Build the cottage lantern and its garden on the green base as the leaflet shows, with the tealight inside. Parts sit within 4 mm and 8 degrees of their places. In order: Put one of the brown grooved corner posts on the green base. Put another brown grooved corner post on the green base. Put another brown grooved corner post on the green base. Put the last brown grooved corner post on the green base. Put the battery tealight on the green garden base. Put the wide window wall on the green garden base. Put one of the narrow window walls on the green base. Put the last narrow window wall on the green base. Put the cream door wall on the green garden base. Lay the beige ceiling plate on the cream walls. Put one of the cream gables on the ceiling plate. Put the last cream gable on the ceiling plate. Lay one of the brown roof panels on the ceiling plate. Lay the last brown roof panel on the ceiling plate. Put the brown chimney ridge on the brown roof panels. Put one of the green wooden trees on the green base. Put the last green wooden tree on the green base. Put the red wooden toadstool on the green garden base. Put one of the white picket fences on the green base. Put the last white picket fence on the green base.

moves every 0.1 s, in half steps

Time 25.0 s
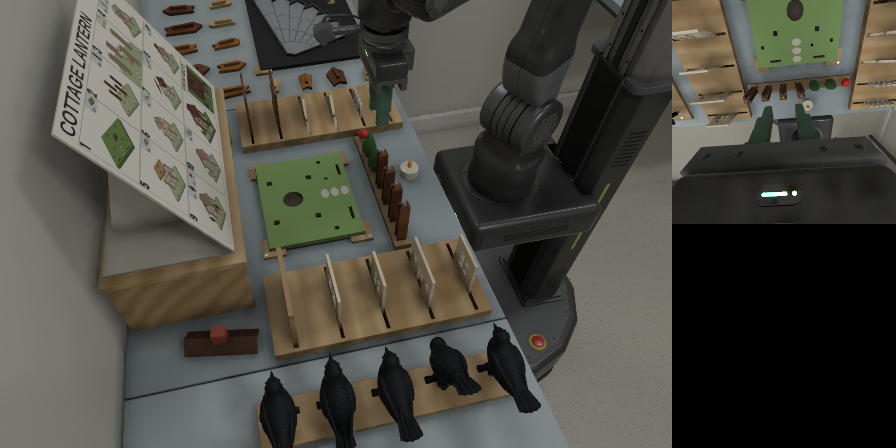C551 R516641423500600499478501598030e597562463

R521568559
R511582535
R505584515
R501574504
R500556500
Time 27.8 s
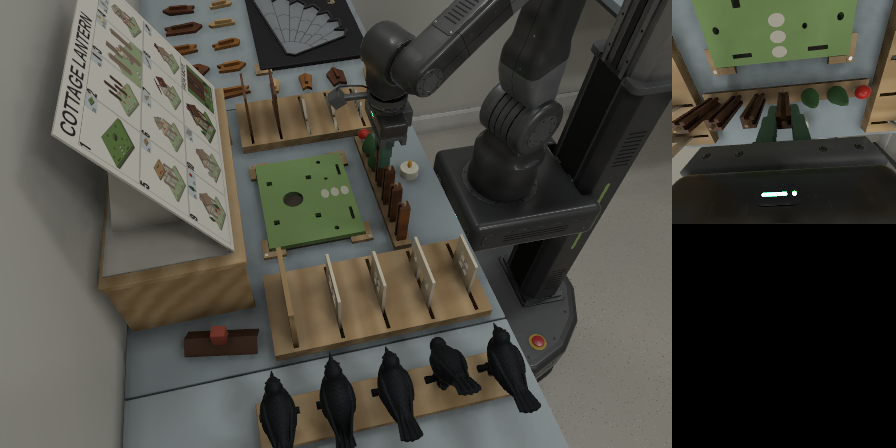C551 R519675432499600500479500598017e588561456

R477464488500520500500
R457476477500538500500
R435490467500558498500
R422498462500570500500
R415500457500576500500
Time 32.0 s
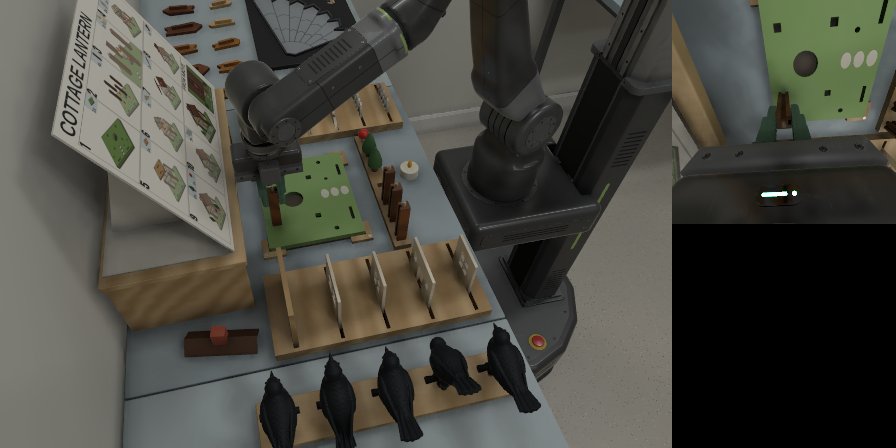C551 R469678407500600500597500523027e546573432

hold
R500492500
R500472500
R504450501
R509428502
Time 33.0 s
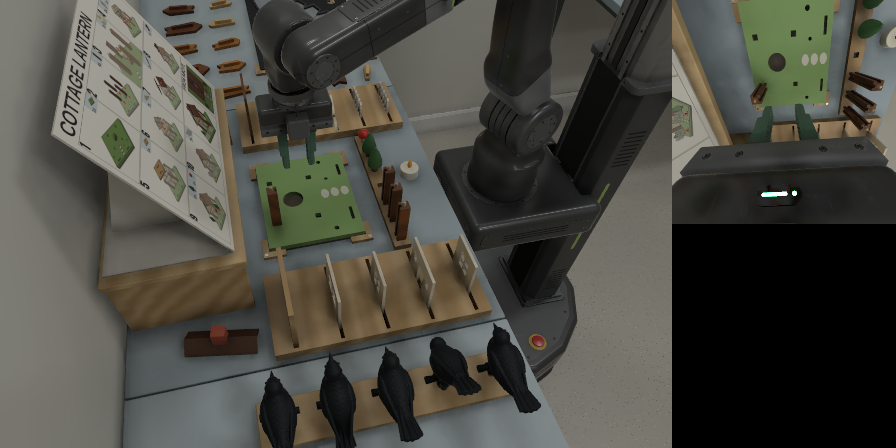C551 R485656411499600500597501523030e566565442

R616498531
R614500532
R612502532
R603510528
R579530522
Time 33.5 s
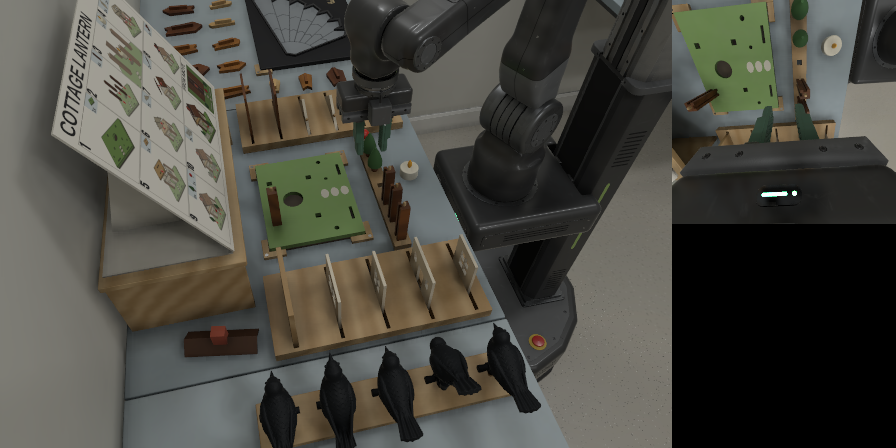C551 R515657419499600500597501523030e590561458

R551546513
R523544506
R507532503
R500518500
hold
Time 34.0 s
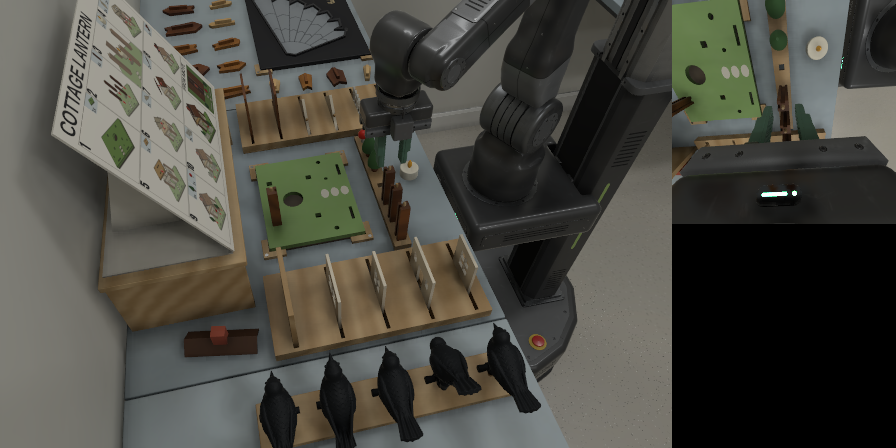C551 R522667421500600500597500523030e592562460

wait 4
R498500500
hold
hold
R500500500
hold
R500504500
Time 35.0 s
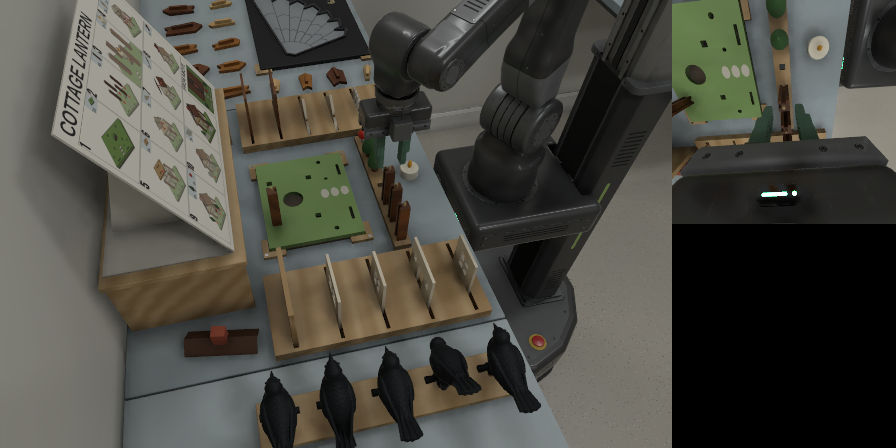C551 R522667421500600500597500523030e592561459

R500516500
R500530500
R500540500
R500542500
R500536500
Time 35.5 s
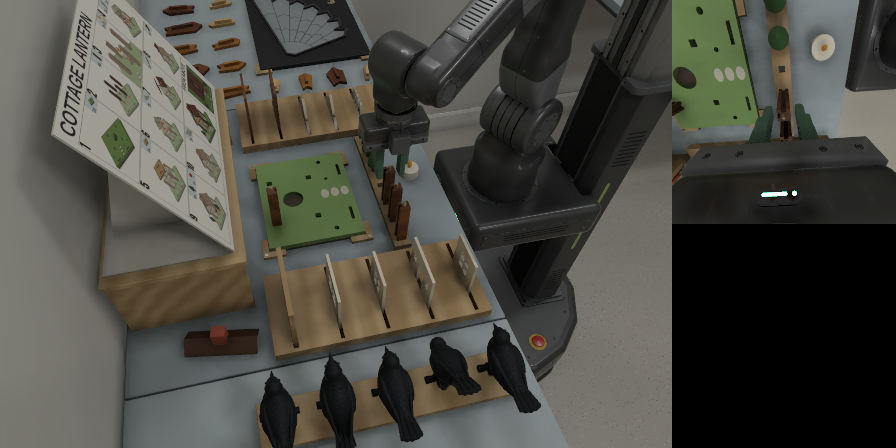C551 R521675421500600500597500523030e587561455

R500524500
R500512500
hold
hold
R500498502500500500470
hold
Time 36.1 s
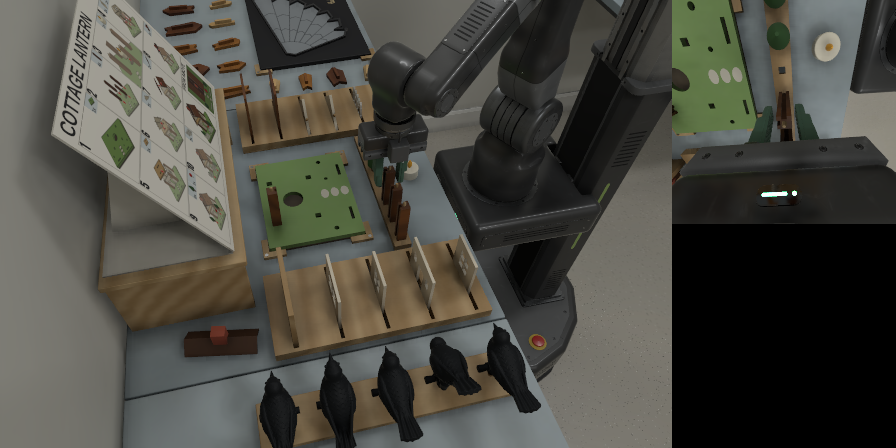C551 R521679421500600500597500523030e585561454

hold
hold
hold
R500486500
R498466500500498500500
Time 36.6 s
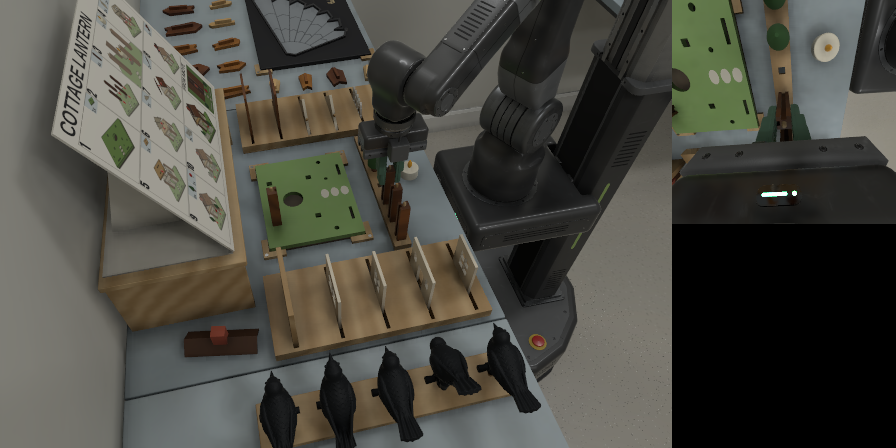C551 R521678421500600500597500523017e586561454

R490462502500484500500
R478474504500468500500
R465486507500450500500
R457494510500432500500
R451500509500424500500
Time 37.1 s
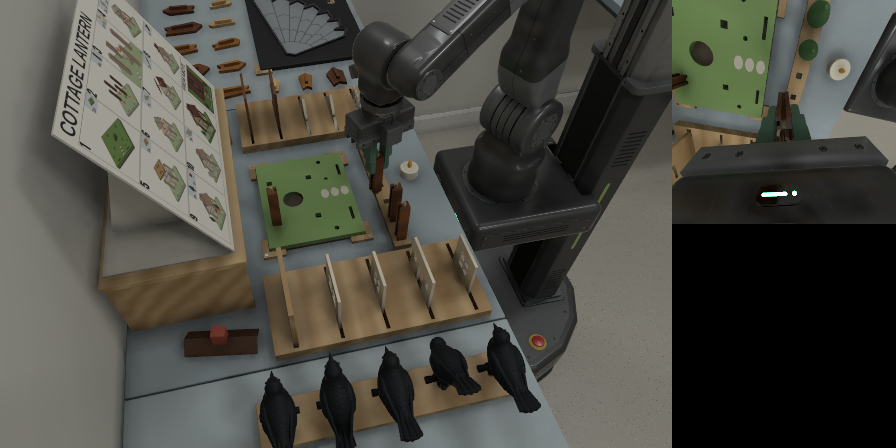C551 R514671422500600499582500557017e585561454

R447500510500420500500
R447500512502418500500
R449500512500420502500
R449500512500420502500
R449500510500420502500
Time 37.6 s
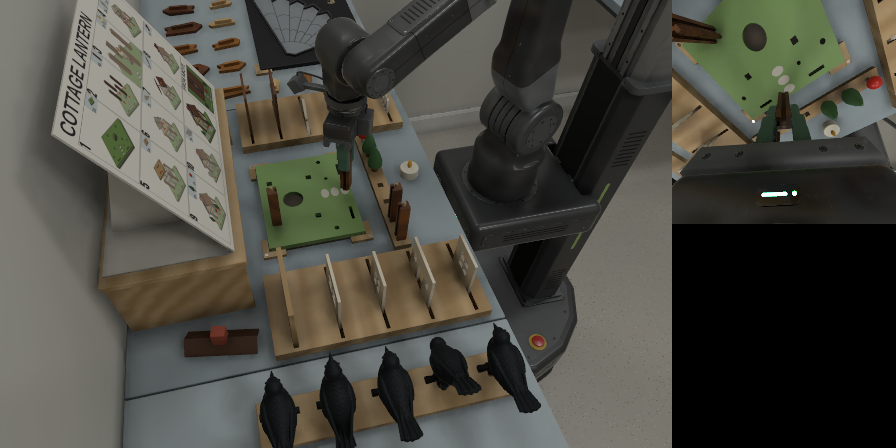C551 R500671425500600500521500598017e574563449

R449500510500418500500
R449498512500418500500
R449498512500420502500
R449500512500420502500
R449500510500420502500
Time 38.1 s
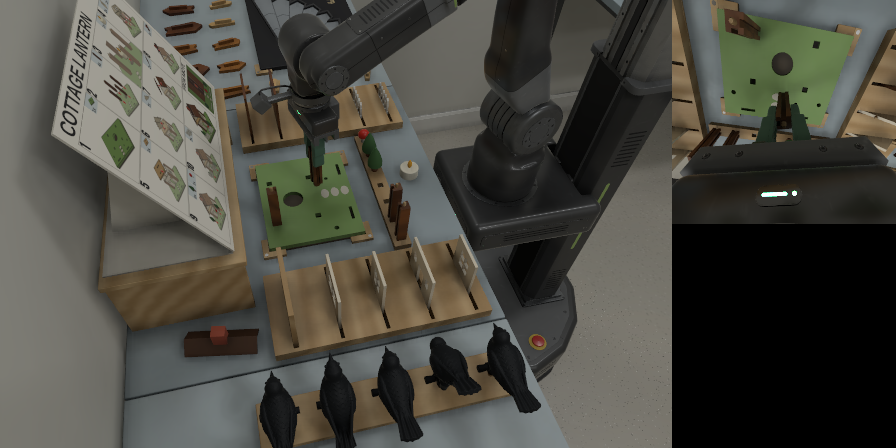C551 R486671428500600499447501585017e563565445

R449500510500420500500
R449498512502418500500
R449498512500418502500
R451498511500420502500
R451500511500424502500
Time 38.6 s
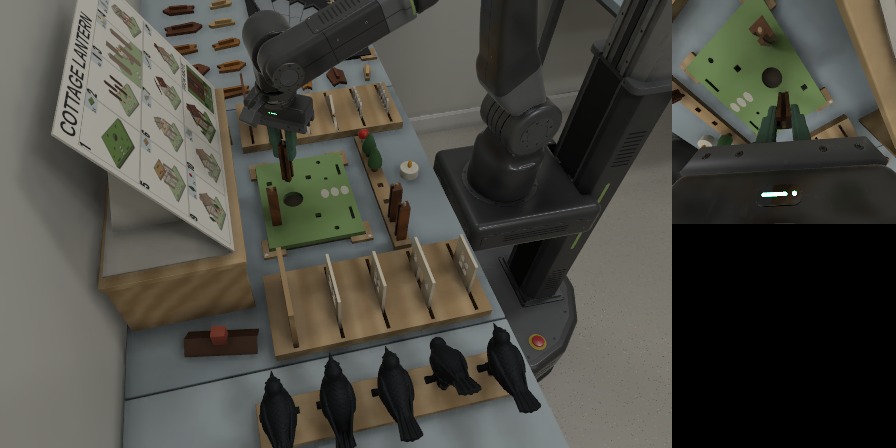C551 R472671431500600500403500525017e552569443

R457500508500432502500
R465500507500442500500
R476506504500458500500
R487516505500476502500
R494516503500490502500
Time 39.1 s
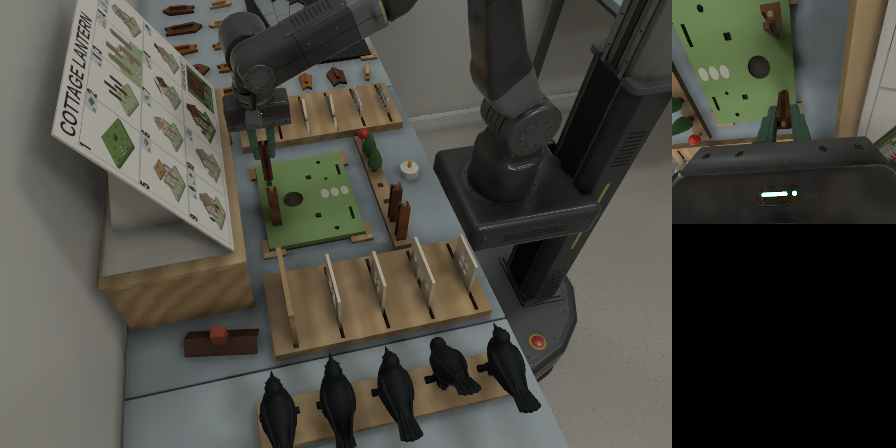C551 R463673432500600500402500479017e545572442

hold
hold
hold
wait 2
R504498499
hold
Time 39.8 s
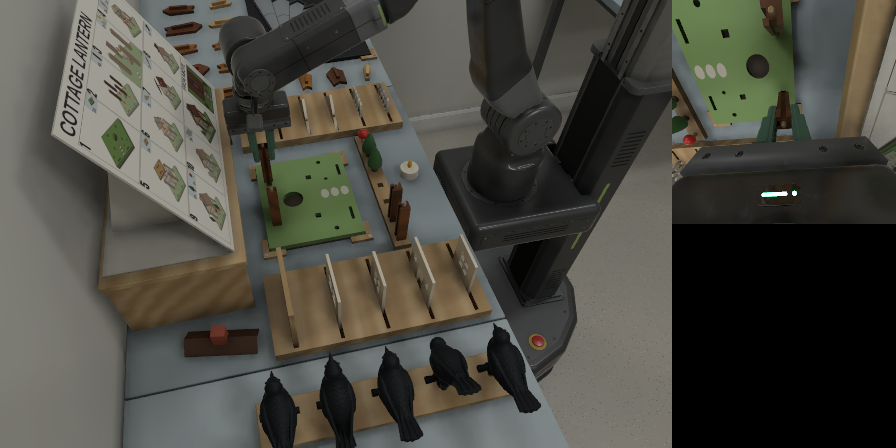C551 R463675432500600500403500478017e544572442

hold
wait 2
R502502500
R502506500
R502508500
R502508502
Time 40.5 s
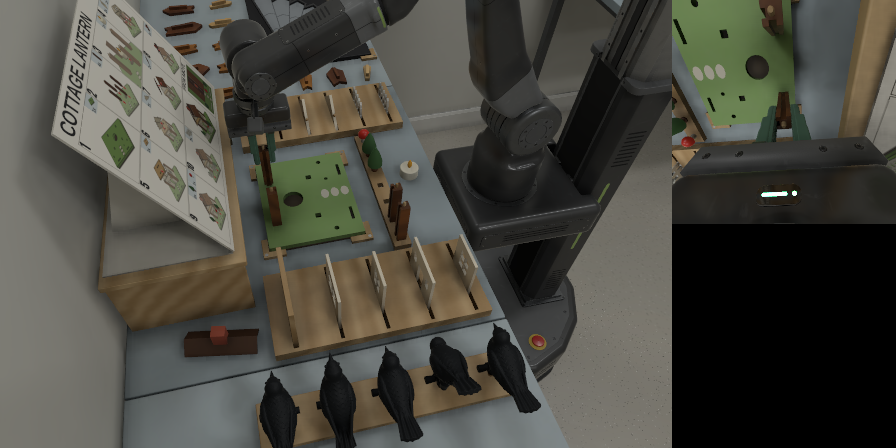C551 R463676432500600500403500478017e544572442

R502510502
R502510502
R502506500
hold
hold
R502500502500500500512
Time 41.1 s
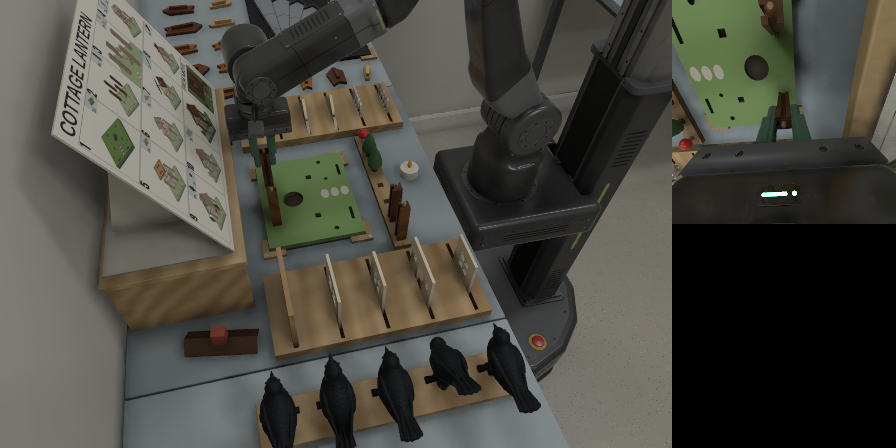C551 R463678432500600500403500478017e543573441

hold
hold
R502500500
R502490500
R502470500
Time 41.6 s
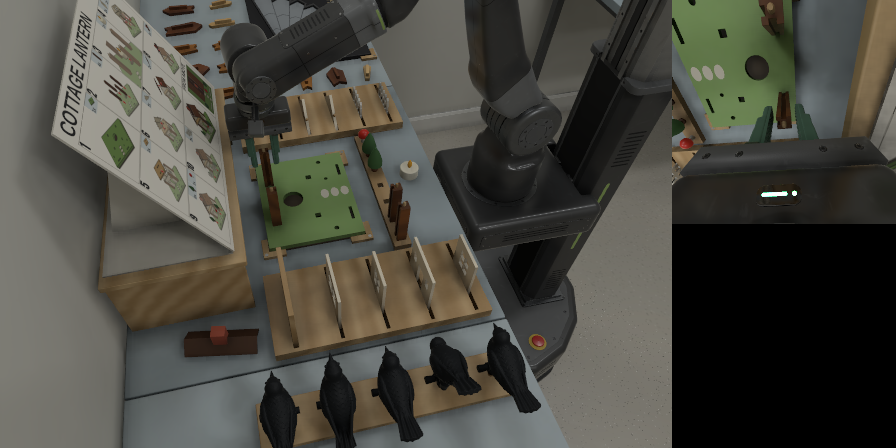C551 R463676432500600500403500478029e543573441

R504448499500502500500
R510428498500506500500
R527424493500518500500
R554440482500538500500
R578462471500556500500
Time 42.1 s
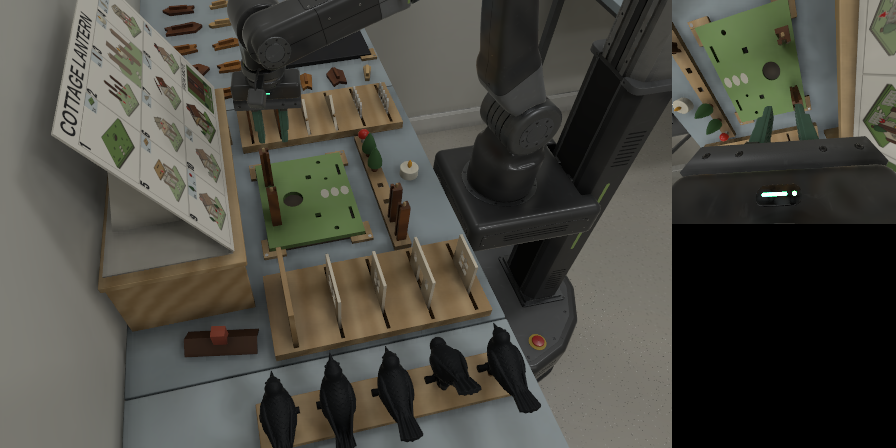C551 R471660429500600500400500499029e554568444

R597484466500570500500
R605496464498576500500
R605500464498576498500
R605498464500576498500
R605500462500578498500
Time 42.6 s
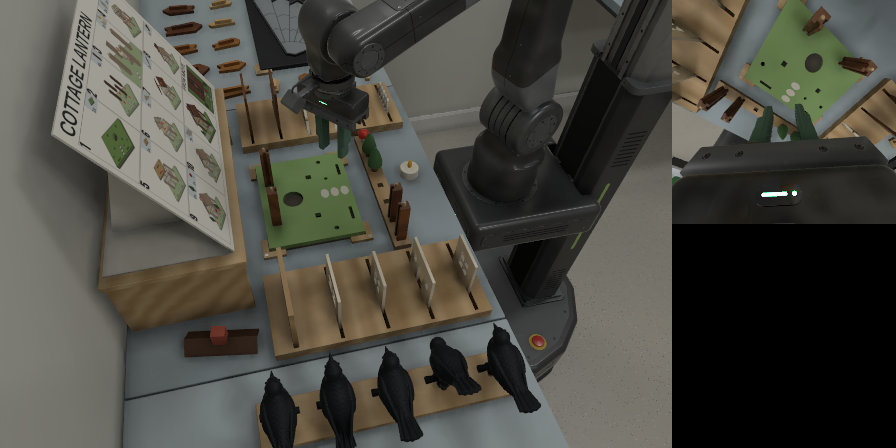C551 R499659419499600500423499564029e576562449

R605500462498578500500
R601500465498574498500
R592506469500566498500
R571524475500554498500
R547534481498536498500
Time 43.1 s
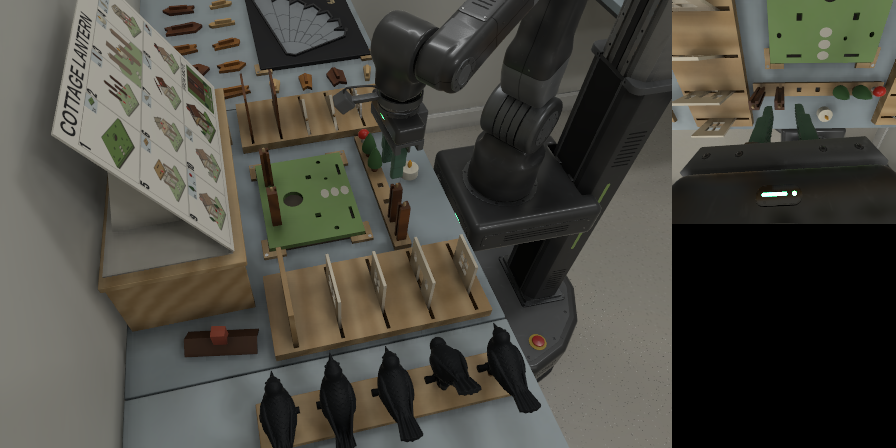C551 R522662411499600500473499596029e590561458

R522536490498518498500
R508528499
hold
R500502500
hold
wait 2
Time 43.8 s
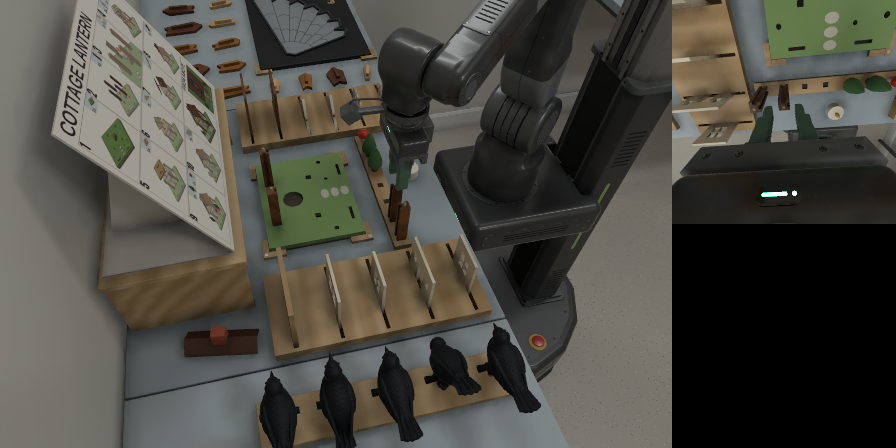C551 R524667410500600500478500597029e589561457

hold
hold
R498502500
hold
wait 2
R500514502
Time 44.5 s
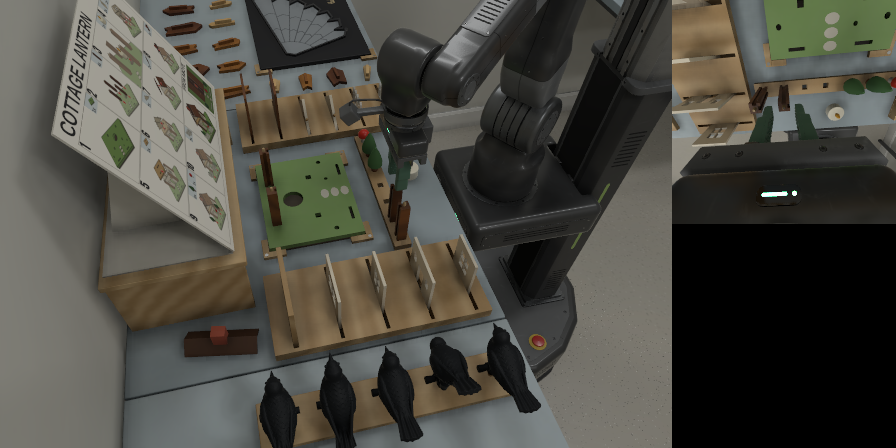C551 R524667410500600499478501597029e589561457

R500528502
R500538500
R500542500
R500538500500502500500
R500526500
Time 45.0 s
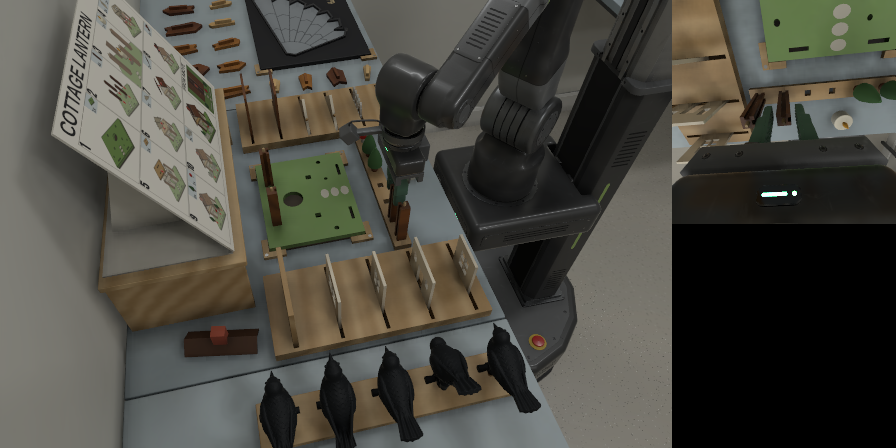C551 R524677410500600500478500598029e584562452

R502514500
hold
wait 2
R500498502500500500470
hold
hold
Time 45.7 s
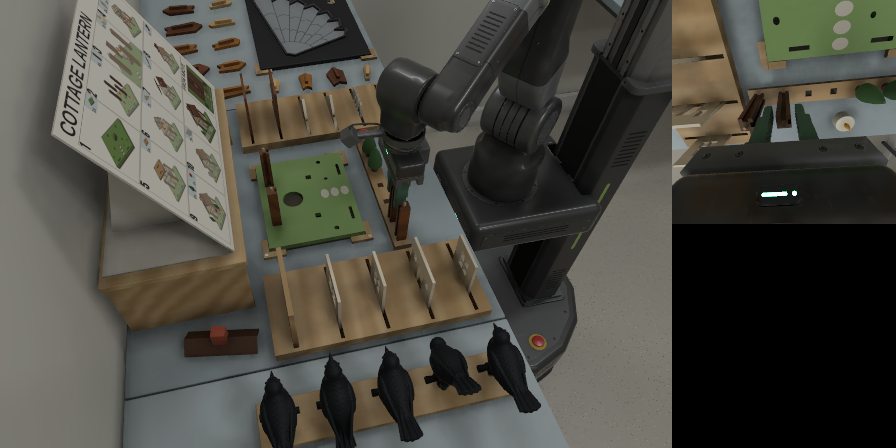C551 R524678410500600500478500598028e583562451

hold
hold
hold
R498490500
R498470500500498500500
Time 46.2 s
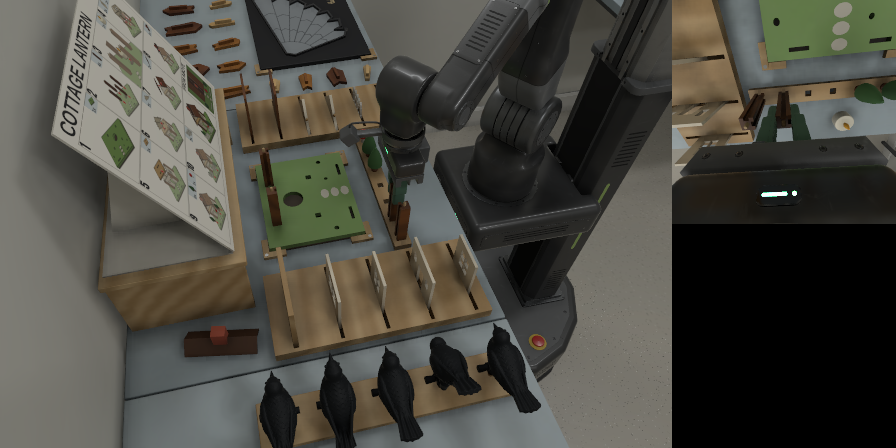C551 R524677410500600500478500598017e584562451

R489462508500488500500
R473470519500470500500
R455484529500452500500
R440494538502436500500
R431498543500426502500
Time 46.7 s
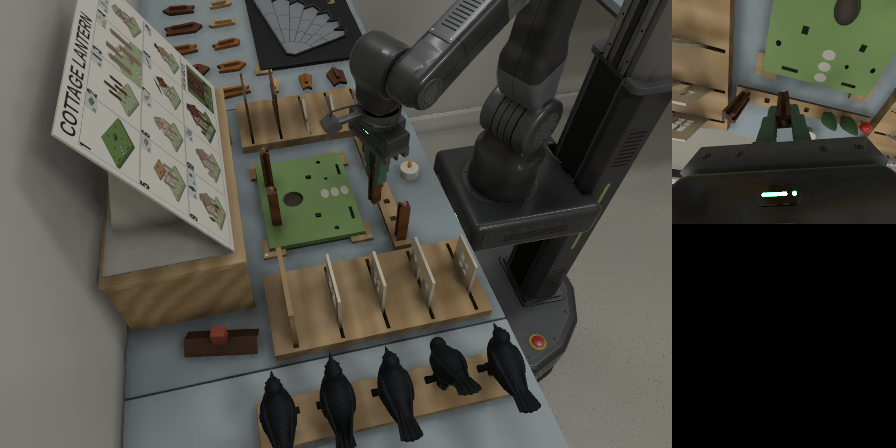C551 R513671417501600500441501580017e583562452

R428500548500422502500
R428500548502422502500
R428500548502422502500
R430500548500422502500
R431500545500424502500
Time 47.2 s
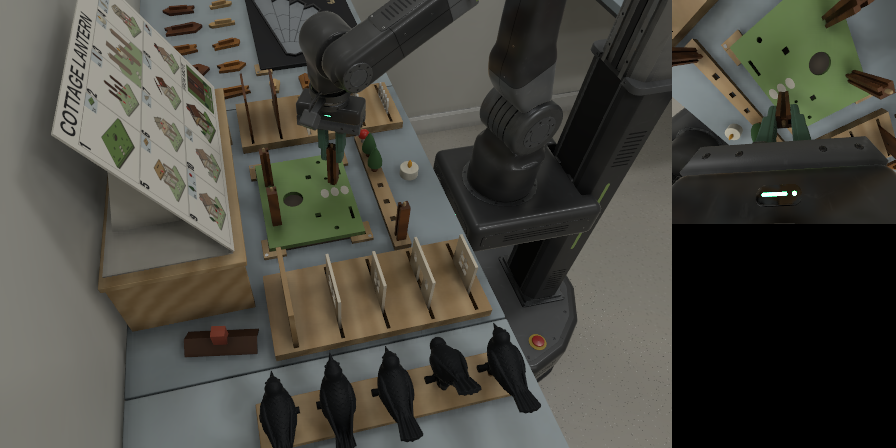C551 R493671430500600499402500520017e571563448

R436500540500430502500
R447500534502440500500
R462506525502456500500
R478518514500474502500
R491518508500488502500
